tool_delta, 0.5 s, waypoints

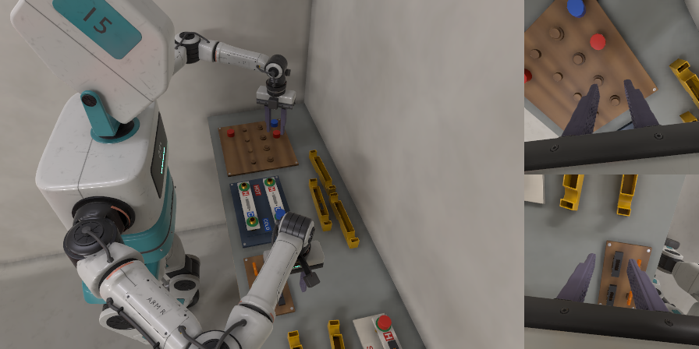R 59 883 434, 0 100 0, -98 0 -22, 53. L 37 893 1070, 0 100 -1, 95 0 -30, 42. Base. Camera 991, -1 73 68, 100 2 0

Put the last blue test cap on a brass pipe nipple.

R500500500500500501500 L618461521500501431500 B501500500
